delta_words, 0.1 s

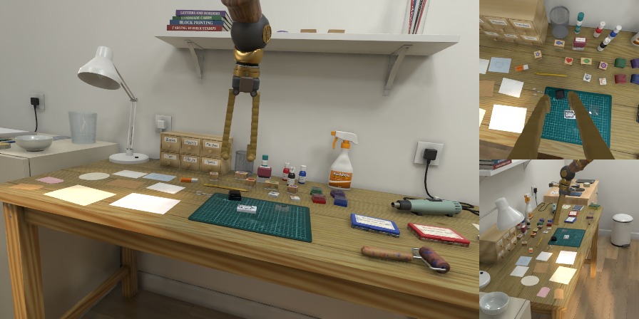R 7 131 747, -1 97 24, 100 1 3, 50. Camera 282, 2 20 98, 100 -8 0

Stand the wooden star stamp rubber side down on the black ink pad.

R left 22 down 7 away 49 tipaway 2 ccw 1 tipleft 1
